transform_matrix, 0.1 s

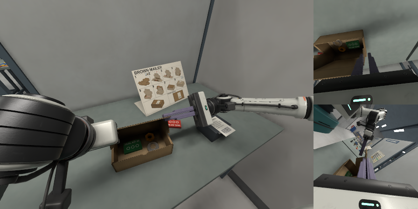R 407 -137 1019, -4 100 0, 71 3 70, 2. L 395 83 974, 54 2 -84, -4 100 0, 18. Base. Camera 154 -26 1276, 77 -23 -59, -28 -96 0
right matrix: -0.698 0.715 -0.038 0.407 -0.028 0.026 0.999 -0.137 0.715 0.699 0.001 1.019; gripper: 0.002
left matrix: -0.843 -0.038 0.536 0.395 -0.034 0.999 0.019 0.083 -0.537 -0.002 -0.844 0.974; gripper: 0.018
base: 0.000 0.000 0.000

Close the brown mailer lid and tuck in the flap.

right matrix: -0.760 0.648 -0.038 0.403 -0.028 0.026 0.999 -0.137 0.649 0.761 -0.002 1.016; gripper: 0.000
left matrix: -0.858 0.040 0.513 0.390 0.047 0.999 0.000 0.111 -0.512 0.024 -0.859 1.004
